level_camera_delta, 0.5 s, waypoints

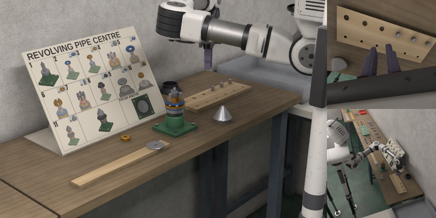R 142 542 1768, 0 100 0, 23 0 97, 18. Base. Camera 1524, -1 37 93, 100 2 0

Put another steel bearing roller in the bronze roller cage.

R517550545500501500500 B500500500
